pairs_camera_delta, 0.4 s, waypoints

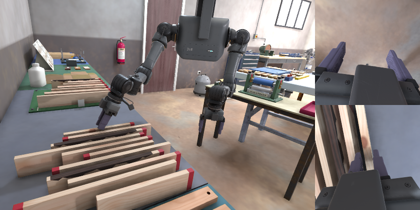R -254 89 834, -48 87 10, -47 -35 81, 26. L 283 137 1006, -7 93 35, -99 -9 4, 94. Base. Camera 489, 7 -93 -35

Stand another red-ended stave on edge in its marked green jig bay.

R: position x=-1 y=+2 z=+1 rotation rx=-0.5 ry=+0.0 rz=-0.2 grip=-26 | L: position x=+0 y=+0 z=+0 | base forward=+0 left=+0 turn_left=+0.0
